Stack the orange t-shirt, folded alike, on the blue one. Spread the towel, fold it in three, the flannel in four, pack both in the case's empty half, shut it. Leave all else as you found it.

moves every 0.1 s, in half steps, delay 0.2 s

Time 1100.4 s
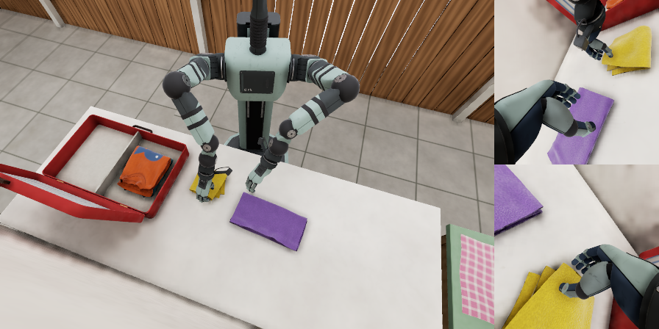C561 R465763361507598516457517411040t513513604i518565605m504566605r489566602e449659415 L515739364500600500573500569050t512492604i517429606m504430605r489429602e588659411

R499502502
hold
hold
R499506502
R501512503
R501516503
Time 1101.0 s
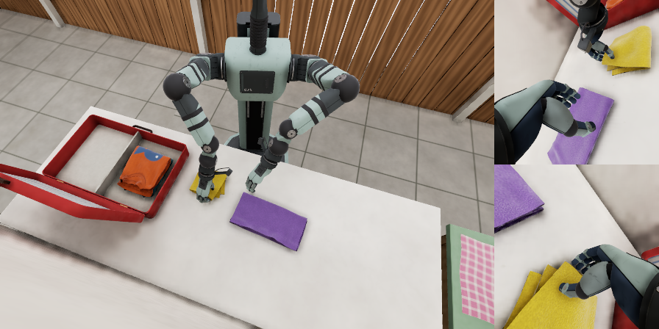C561 R465764361507598516457517411040t513513604i518565605m504566605r489566602e449659414 L515739364500600500573500569050t512492604i517429606m504430605r489429602e588659411

R501514503
hold
hold
R501504503t500499500
hold
R501504503501500498500t500501500i500499500m500498500r500498500
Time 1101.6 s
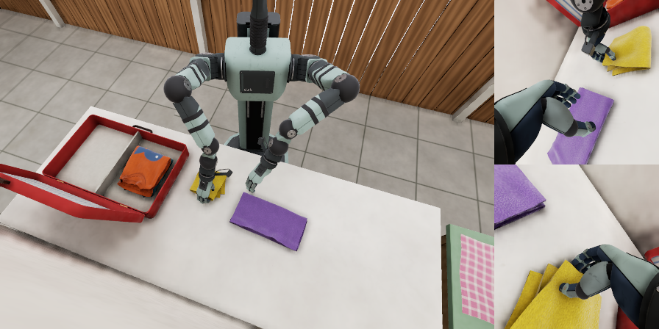C561 R465766361507599516457517411039t512513604i518565605m504566605r489566602e449661414 L515739364500600500573500569050t512492604i517429606m504430605r489429602e588659411

R501504504508500496500t500505500i500495500m500495500r500495500
R502504507513500494500m500495500
R502502507t501504500i500495500m500495500r500495500
R502502507t500504500i500495500m500495500r500495500
R504500508m500495500r500495500
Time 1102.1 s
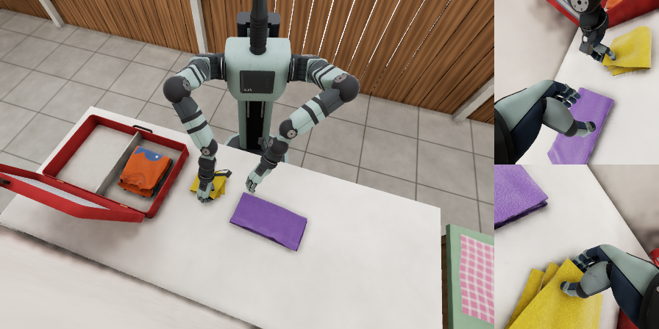C561 R466767362511597522458524413031t512518604i518561605m504561605r489561602e448661414 L515739364500600500573500569050t512492604i517429606m504430605r489429602e588659411

R504500508t500503500i500495500m500495500r500495500
R504500508t500503500i500495500m500494500r500495500
R504500508t500503500i500495500m500494500r500495500
R504500508t500504500i500495500m500494500r500495500
R503500509i500495500m500494499r500495500
